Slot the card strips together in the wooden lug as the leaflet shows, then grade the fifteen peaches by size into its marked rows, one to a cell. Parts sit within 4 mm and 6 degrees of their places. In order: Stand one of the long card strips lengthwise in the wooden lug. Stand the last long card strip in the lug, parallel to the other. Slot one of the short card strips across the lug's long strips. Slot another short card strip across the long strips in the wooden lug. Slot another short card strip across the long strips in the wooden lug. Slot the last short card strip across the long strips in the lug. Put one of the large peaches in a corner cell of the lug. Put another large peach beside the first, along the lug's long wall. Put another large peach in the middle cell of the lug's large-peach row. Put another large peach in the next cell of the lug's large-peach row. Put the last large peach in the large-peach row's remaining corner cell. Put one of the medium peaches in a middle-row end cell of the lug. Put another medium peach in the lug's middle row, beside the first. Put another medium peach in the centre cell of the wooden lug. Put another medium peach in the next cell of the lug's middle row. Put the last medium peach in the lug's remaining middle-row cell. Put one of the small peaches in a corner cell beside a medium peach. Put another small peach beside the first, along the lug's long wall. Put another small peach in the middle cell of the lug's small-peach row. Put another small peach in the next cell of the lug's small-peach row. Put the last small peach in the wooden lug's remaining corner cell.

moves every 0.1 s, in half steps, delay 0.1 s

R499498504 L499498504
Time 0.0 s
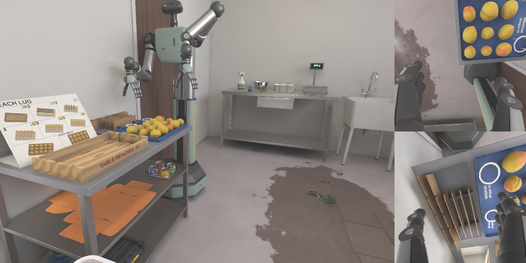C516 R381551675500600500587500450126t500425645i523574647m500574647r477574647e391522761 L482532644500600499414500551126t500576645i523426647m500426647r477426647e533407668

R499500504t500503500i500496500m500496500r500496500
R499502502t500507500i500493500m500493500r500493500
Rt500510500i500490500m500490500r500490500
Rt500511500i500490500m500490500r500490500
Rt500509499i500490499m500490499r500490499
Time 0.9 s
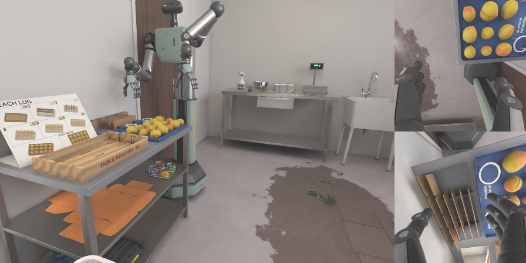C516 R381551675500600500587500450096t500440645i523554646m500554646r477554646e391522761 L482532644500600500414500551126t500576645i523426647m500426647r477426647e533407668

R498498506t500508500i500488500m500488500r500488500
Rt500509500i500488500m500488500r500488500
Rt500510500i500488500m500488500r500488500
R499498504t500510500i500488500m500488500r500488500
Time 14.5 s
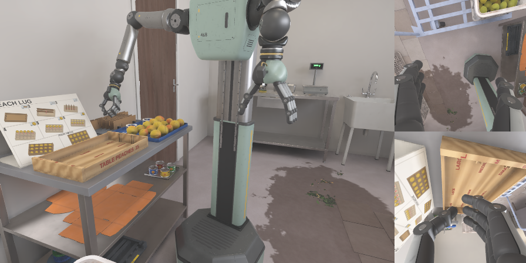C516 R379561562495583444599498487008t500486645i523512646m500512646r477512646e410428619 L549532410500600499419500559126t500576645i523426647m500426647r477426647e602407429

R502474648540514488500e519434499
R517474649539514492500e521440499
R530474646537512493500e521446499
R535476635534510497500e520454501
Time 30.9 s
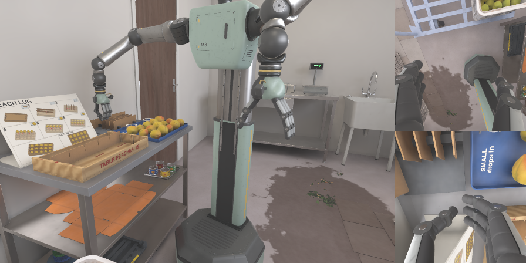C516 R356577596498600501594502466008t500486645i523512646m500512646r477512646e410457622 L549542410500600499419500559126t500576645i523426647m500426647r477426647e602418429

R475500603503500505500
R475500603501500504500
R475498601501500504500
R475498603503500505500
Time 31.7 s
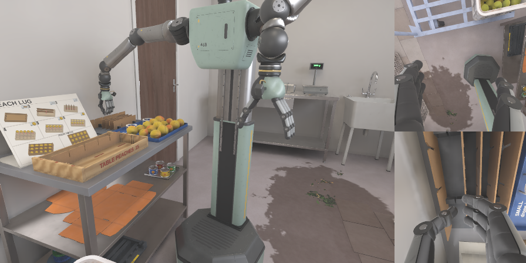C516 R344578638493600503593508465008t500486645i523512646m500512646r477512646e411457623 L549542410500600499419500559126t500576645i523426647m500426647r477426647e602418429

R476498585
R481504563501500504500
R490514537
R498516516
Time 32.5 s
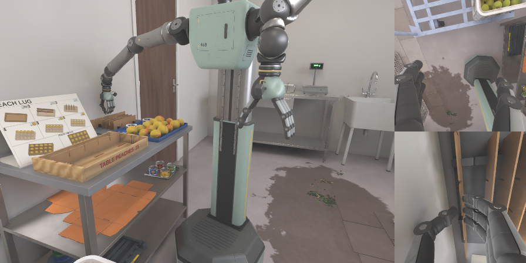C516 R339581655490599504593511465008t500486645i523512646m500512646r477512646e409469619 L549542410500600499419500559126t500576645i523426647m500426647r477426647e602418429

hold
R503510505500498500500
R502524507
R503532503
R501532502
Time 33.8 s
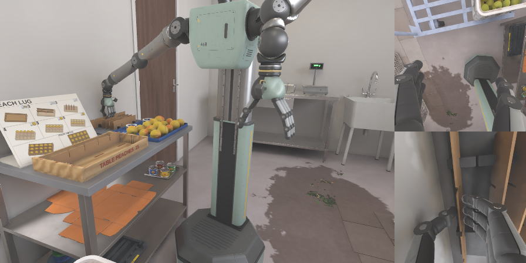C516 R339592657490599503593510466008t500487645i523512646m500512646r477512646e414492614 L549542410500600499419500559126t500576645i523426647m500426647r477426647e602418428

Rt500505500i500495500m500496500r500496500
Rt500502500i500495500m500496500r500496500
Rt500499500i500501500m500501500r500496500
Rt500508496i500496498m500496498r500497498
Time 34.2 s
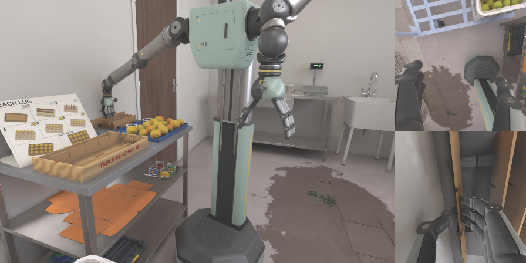C516 R339592657490599503593511466001t500490645i523508647m500508647r477508647e414492614 L549542410500600499419500559126t500576645i523426647m500426647r477426647e602418428

Rt500518491i500492496m500492496r500493496
R502496501t500525486i500487494m500488494r500489494e494490500
R502480501t500523487m500488495e475444508
R502460501i500487494r500488495e469406517
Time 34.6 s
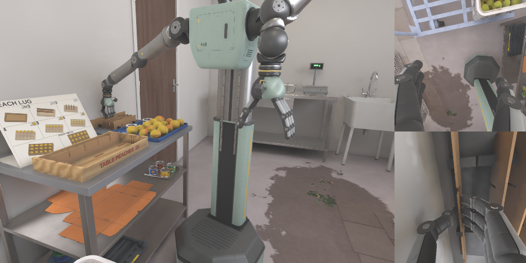C516 R339591657490599503593510466000t500493644i523508646m500508646r477508646e412487615 L549542410500600499419500559126t500576645i523426647m500426647r477426647e602418428

R502430499e475380524
R511414497e489380532
R532416490498502499500m500487494e511384544
R552436468499502496500e525402548
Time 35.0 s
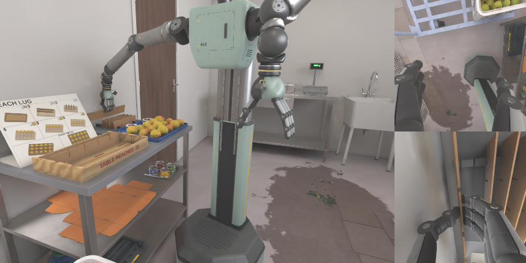C516 R341575655490599503593511466000t500493644i523508646m500508646r477508646e410460623 L549542410500600499419501559126t500576645i523426647m500426647r477426647e602418429

R569458452499500496500
R581482437499500496500
R582496431499500496500
R578498423497500495500
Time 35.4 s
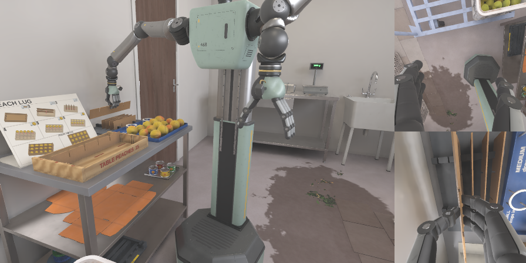C516 R355569644492600504593509466000t500493644i523508646m500508646r477508646e417446630 L549542410500600499419500559126t500576645i523426647m500426647r477426647e602418429

R573498420498500493500
R568500416
R561500411497502495500
R556498407497502495500e507498506
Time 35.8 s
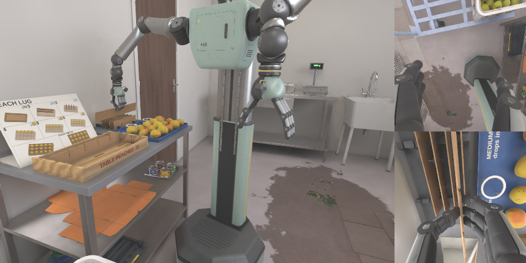C516 R372569623496600502594505465000t500493644i523508646m500508646r477508646e422437634 L549542410500600499419500559126t500576645i523426647m500426647r477426647e602418429

R546498405499500496500e499508502
R541500401500500494500t500520488r500487494
R533500399
R525500397497500495500
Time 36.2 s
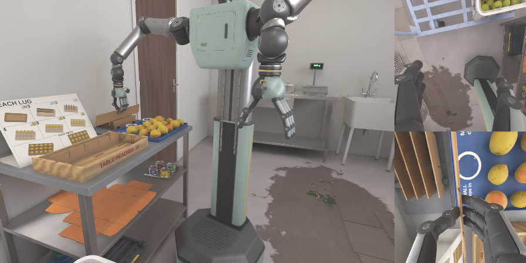C516 R380569604499600502594502465000t500493644i523508646m500508646r477508646e421439634 L549542410500600499419500559126t500576645i523426647m500426647r477426647e602418429

R520500394497500495500
R517500395499500496500
R517498397499500496500
R517498395499502496500
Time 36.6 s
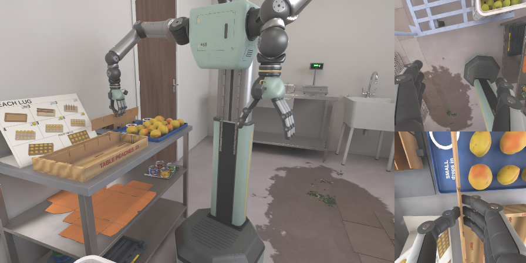C516 R384569578502600501594498465000t500493644i523508646m500508646r477508646e413449627 L549542410500600499419500559126t500576645i523426647m500426647r477426647e602418429

R518500393499502496500
R518500393499500496500
R517498395499500496500
R517498395499500496500
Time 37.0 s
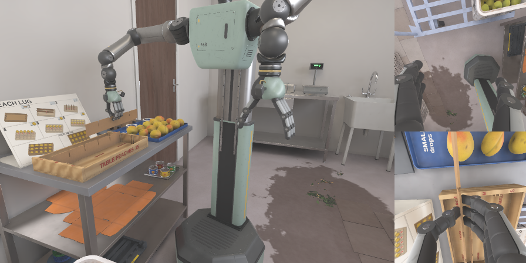C516 R388569554506600500593495465000t500493644i523508646m500508646r477508646e406461615 L549542410500600499419500559126t500576645i523426647m500426647r477426647e602418429

R517500395e467548421
R515500396499500498500e471544416
R515496394499500496500
R519498395
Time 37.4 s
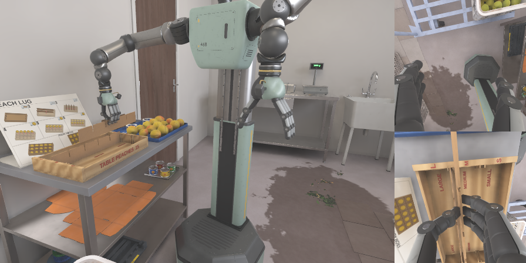C516 R391569531509600500593492465000t500493644i523508646m500508646r477508646e400471598 L549542410500600499419500559126t500576645i523426647m500426647r477426647e602418429

R517498395499500498500e484530405
R517500395499500496500e485510399
R515498405e488494404
R511500418499500498500e493490416
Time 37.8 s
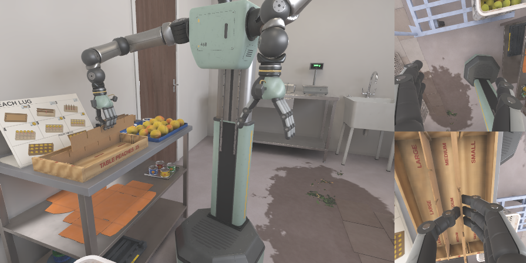C516 R394569508512599500593489465000t500493644i523508646m500508646r477508646e396474577 L549542410500600499419500559126t500576645i523426647m500426647r477426647e602418429

R510508447e497492439
R505512472
R502508492t500519489r500486493
R502502501
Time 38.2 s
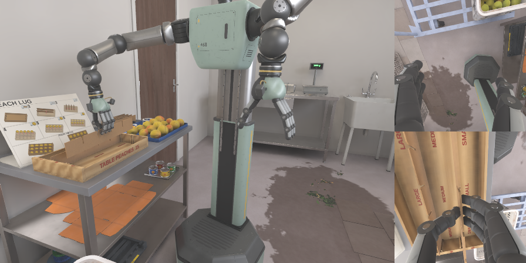C516 R396571500512599499593488465000t500493644i523508646m500508646r477508646e396473569 L550542410500600499419500559126t500576645i523426647m500426647r477426647e602418429

hold
hold
R498510501
R495522503498500499500
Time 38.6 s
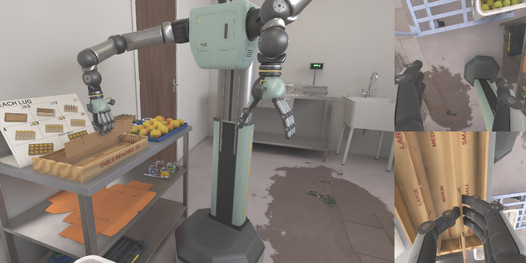C516 R396571500512599499593488465000t500493644i523508646m500508646r477508646e396473569 L550542410500600499419500559126t500576645i523426647m500426647r477426647e602418429

R497524503
R499522504
R499518502
R499514502
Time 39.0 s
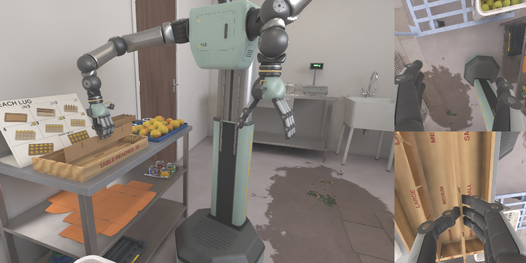C516 R395577500513599498593487465000t500493644i523508646m500508646r477508646e397476568 L549542410500600499419500559126t500576645i523426647m500426647r477426647e602418429

R501510498
R501504496
R502504501498500501500
R501506502495500503500
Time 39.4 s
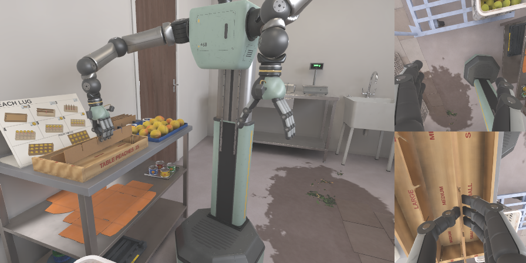C516 R394579499513599498593487465000t500493644i523508646m500508646r477508646e397477567 L550542410500600499419500559126t500576645i523426647m500426647r477426647e602418429

R501508504
R503510505496500501500
R503520505
R501530504
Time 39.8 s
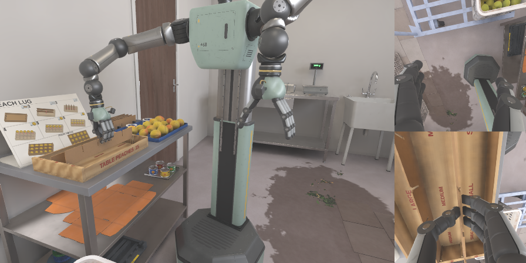C516 R395582500512599495593487465000t500493644i523508646m500508646r477508646e397478569 L550542410500600499419500559126t500576645i523426647m500426647r477426647e602418429

R501534502
R501532502
R502522501
R501514502
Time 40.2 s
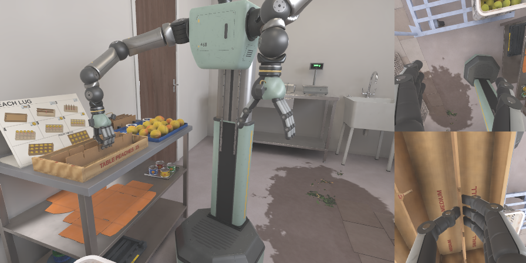C516 R395590500512599495593487465000t500493644i523508646m500508646r477508646e398482568 L549542410500600500419500559126t500576645i523426647m500426647r477426647e602418429

R501506502
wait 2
Rt500514493i500490496m500489495r500490495
Rt500505498i500497499m500496499r500496499
Rt500499500i500501500m500501500r500501500
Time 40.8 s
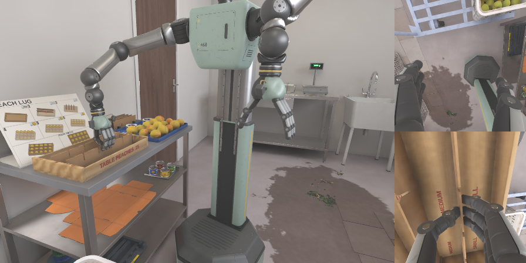C516 R395590500512599495593487465000t500492644i523509647m500509646r477509646e398482567 L550542410500600499419500559126t500576645i523426647m500426647r477426647e602418429

hold
Rt500499500i500501500m500501500r500501500
Ri500501500m500501500
Rt500497500i500503500m500503500r500503500
Rt500496500i500504500m500504500r500505500
hold
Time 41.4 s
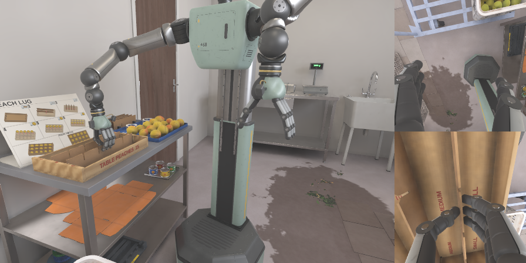C516 R395591500512599495593487465003t500490644i523511647m500511646r477511646e398482567 L549542410500600499419500559126t500576645i523426647m500426647r477426647e602418429

Rt500496500r500502500
R501496502
R501480502t500497501
R499460502
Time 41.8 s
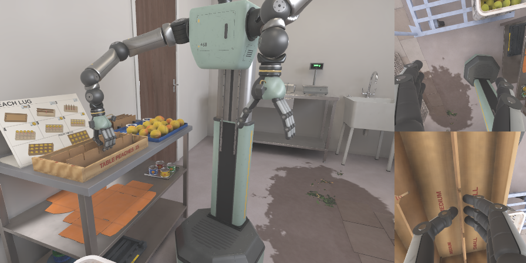C516 R395590500512599495593487465010t500486644i523514647m500514646r477514646e398482568 L550542410500600499419500559126t500576645i523426647m500426647r477426647e602418429

R498440506
R500432516t500501500i500499500m500499500r500499500
R498448545502500501500t500502499
R493470573501500502500t500506498i500497499m500497499r500498499
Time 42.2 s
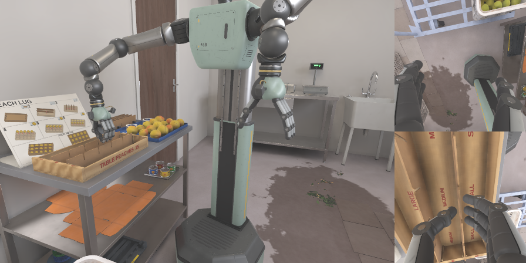C516 R394577503511599495593488465011t500485645i523514647m500514646r477514646e396475576 L550542410500600500419500559126t500576645i523426647m500426647r477426647e602418429

R490490594501500502500t500501500i500499500m500499500r500501500e501474575
R488498607501500502500t500503499i500498499m500499499r500499499
R488500607501500502500t500498501i500501500m500500501r500500501
R488500609501500502500
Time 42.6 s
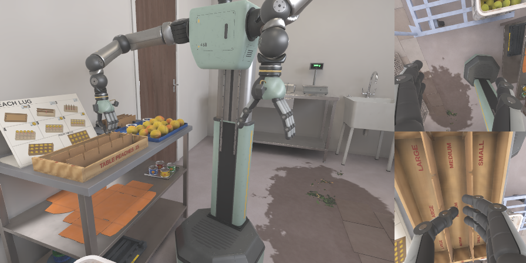C516 R392575524509600496593490465006t500488644i523512646m500512646r477513646e398470594 L549542410500600500419500559126t500576645i523426647m500426647r477426647e602418429

R488500609501500502500i500501501
R489500611501500502500
R490500609501500504500
R490500609
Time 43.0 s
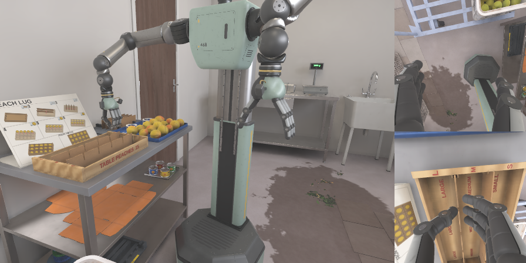C516 R389576545507600497593492465008t500486645i523513647m500512647r477513647e402465608 L549542410500600500419500559126t500576645i523426647m500426647r477426647e602418429

R487500610501500502500
R488500609501500504500
R488500609501500504500
R490500609501500502500
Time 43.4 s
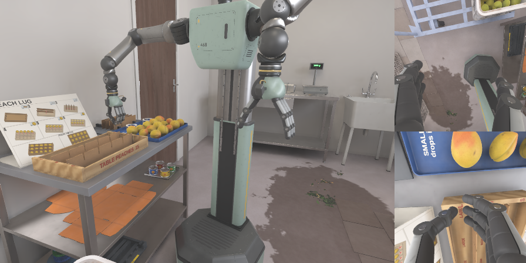C516 R386577572504600498594496465008t500486645i523513647m500512647r477513647e412455625 L549542410500600499419500559126t500576645i523426647m500426647r477426647e602418429

R488500607501500502500
R488500609503500505500e533474538
R487500610
R488500607501500504500
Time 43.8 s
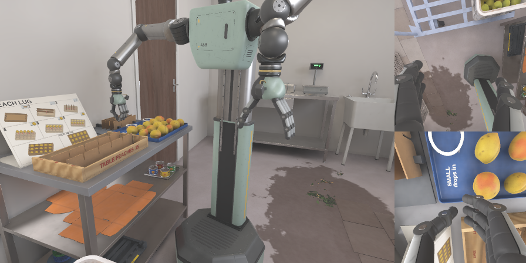C516 R382577596502600499594498465008t500486645i523513647m500512647r477513647e419449633 L549542410500600499419500559126t500576645i523426647m500426647r477426647e602418429

R490498609
R490498607501500504500
R488500607501498504500
R488500607501498504500
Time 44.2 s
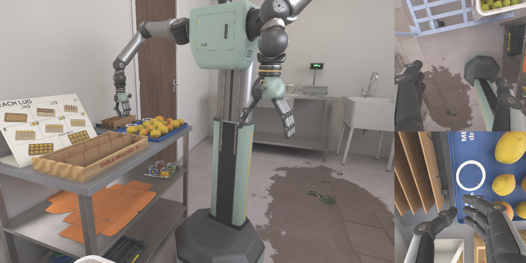C516 R380578620499600500594501465008t500486645i523513647m500512647r477513647e423444637 L549542410500600499419500559126t500576645i523426647m500426647r477426647e602418429

R491498597501500504500e510496509
R493500583e508504508
R495510557501500502500
R499518529
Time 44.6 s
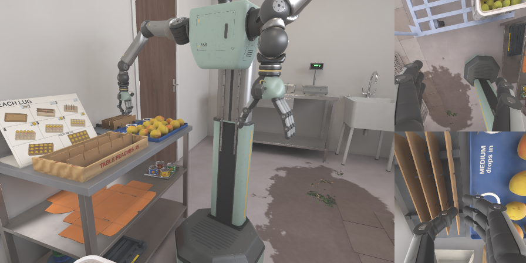C516 R377578638497600500594502465008t500486645i523513647m500512647r477513647e425444638 L549542410500600499419500559126t500576645i523426647m500426647r477426647e602418429

R501514511
hold
hold
hold
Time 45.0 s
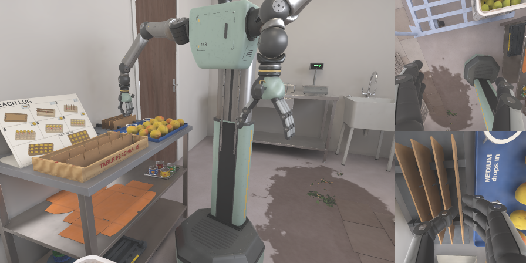C516 R377581642497600501594503466008t500486645i523513647m500512647r477513647e424446637 L549542410500600499419500559126t500576645i523426647m500426647r477426647e602418428

R501506498
R497516497
R497524497
R500526500
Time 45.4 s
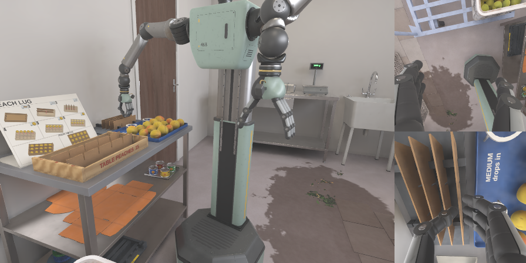C516 R376584641497600501594503466008t500486645i523513647m500512647r477513647e421448635 L549542410500600499419500559126t500576645i523426647m500426647r477426647e602418428

R502522501
R504518501
R504510501
hold
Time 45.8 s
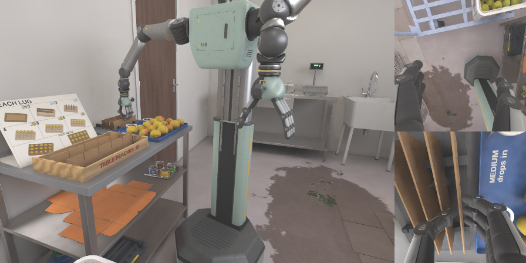C516 R376589641497600501594503465008t500486645i523513647m500512647r477513647e419451633 L549542410500600499419500559126t500576645i523426647m500426647r477426647e602418429

hold
Rt500501501i500497500m500497500r500498500
Rt500505501i500494500m500494500r500494500
Rt500505500
Rt500506500i500494500m500494500r500494500
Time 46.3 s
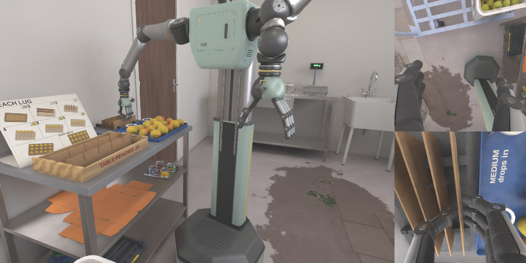C516 R376589641497600501594503465005t500487645i523511647m500510647r477511647e419451633 L549542410500600499419500559126t500576645i523426647m500426647r477426647e602418429

R502494501t500504498i500498499m500497499r500498499
R502482501t500511495i500495497m500494497r500495497
R502464501t500517491i500492496m500491495r500492496
R502436499t500519490i500491496m500490495r500491496
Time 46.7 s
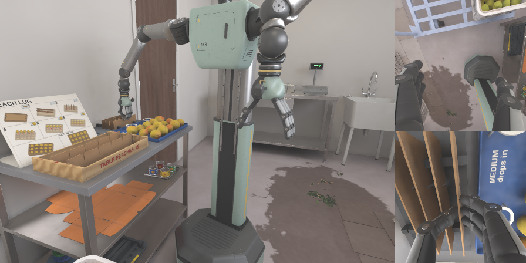C516 R376587641497600501594503465000t500490645i523507646m500507647r477507646e421449635 L549542410500600499419500559126t500576645i523426647m500426647r477426647e602418428

R503416495502498501500i500491496m500489495r500491496
R504416478502494501500
R502432455501488498500i500490496e526466513
R500460430501482498500
